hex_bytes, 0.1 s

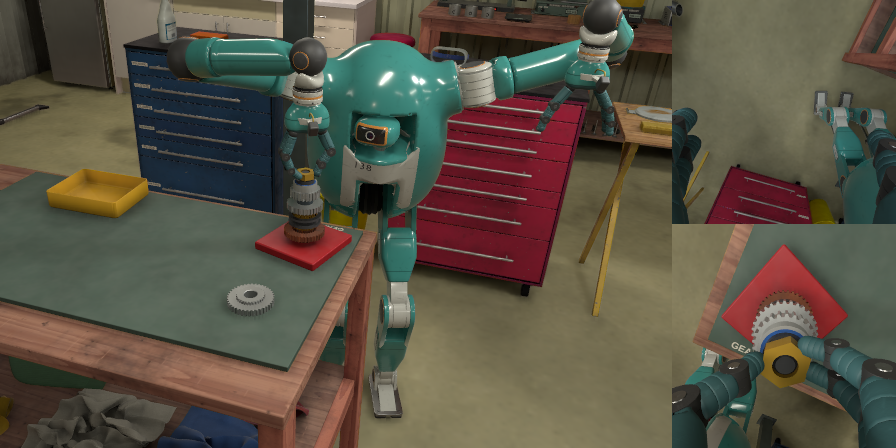R -42 503 1156, 0 100 0, -97 0 -25, 26, tips 0 -23 145, 12 19 146, -12 22 146. L 546 421 1267, 0 100 1, -100 0 0, 126, tips 0 75 145, 12 -74 147, -12 -74 147. Base. Camera 698, 2 48 88, 100 -4 0

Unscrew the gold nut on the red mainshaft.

8008008007FD805545E96800800800800800800800800800800800800800800800000800800800800800800800800800800800800
